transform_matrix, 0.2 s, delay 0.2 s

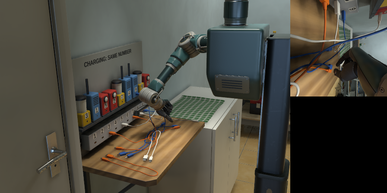R 412 -327 49, -56 -32 -76, 51 -86 0, 0, tips 15 35 123, 16 58 124, 6 44 74, -10 40 66, -21 39 59. Base. Camera -146 1043 625, 43 -85 -29, -90 -44 -3
matrix: 0.656 0.508 -0.558 0.412 0.390 -0.862 -0.325 -0.327 -0.646 -0.005 -0.763 0.049; gripper: 0.000; thumb: 0.015 0.035 0.123; index: 0.016 0.058 0.124; middle: 0.006 0.044 0.074; ring: -0.010 0.040 0.066; little: -0.021 0.039 0.059
base: 0.000 0.000 0.000

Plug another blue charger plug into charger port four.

matrix: 0.660 0.509 -0.552 0.413 0.389 -0.861 -0.327 -0.326 -0.642 0.001 -0.767 0.035; gripper: 0.005; thumb: 0.015 0.032 0.125; index: 0.015 0.062 0.126; little: -0.021 0.039 0.060
